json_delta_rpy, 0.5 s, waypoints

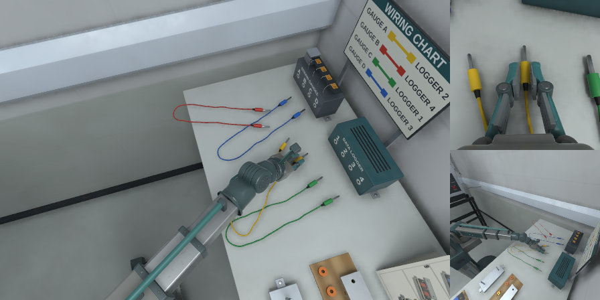R 451 -746 20, 26 -79 -55, -95 -31 -1, 13. Base. Camera 159 -438 804, 45 -10 -89, -28 -96 -4

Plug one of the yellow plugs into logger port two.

{"arm": {"position": {"x": -1.1, "y": -1.7, "z": 18.0}, "rotation": {"roll": 0.0, "pitch": 0.0, "yaw": -0.5}, "grip": 0.00}}
